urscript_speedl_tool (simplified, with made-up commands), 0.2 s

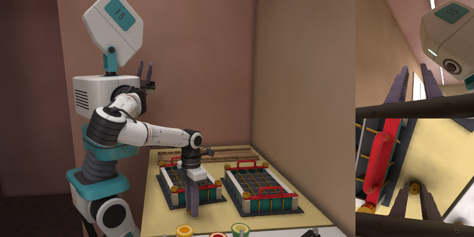R 36 512 852, 0 100 0, 43 0 -90, 25. L -145 17 1263, 27 -74 -61, -96 -14 -26, 30. Base. Camera 1347, -1 21 98, 100 3 0

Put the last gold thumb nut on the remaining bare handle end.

right: speedl(in_tool([0.000, 0.000, -0.055, 0.00, 0.00, -0.09]), a=5)
right: rq_move(255)
left: speedl(in_tool([0.000, 0.000, 0.000, 0.00, 0.00, 0.00]), a=5)
left: rq_move(195)
set_base([0.000, 0.000, 0.00])
